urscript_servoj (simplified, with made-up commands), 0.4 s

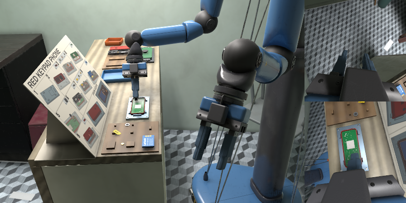R joints -6 7 85 36 -80 -74, 504 -39 41, 14 59 -80, 98 -22 0, 0. L joints 42 0 118 0 -83 0, 422 526 171, 43 38 -82, 67 -75 0, 43. Torso joints 835. Base. Camera 608 967 592, -14 -85 -50, -98 20 -6
right: servoj([-0.1121, 0.1208, 1.4831, 0.6206, -1.3976, -1.2862])
right: rq_move(255)
left: servoj([0.7352, 0.0015, 2.0610, 0.0046, -1.4524, -0.0060])
left: rq_move(138)
set_torso([0.835])
set_base([0.000, 0.000, 0.0000])

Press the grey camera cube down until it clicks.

right: servoj([-0.1178, 0.1151, 1.5223, 0.6068, -1.4256, -1.2590])
right: rq_move(254)
left: servoj([0.7373, 0.0014, 2.0649, 0.0063, -1.4553, -0.0075])
set_base([0.000, 0.000, -0.0002])
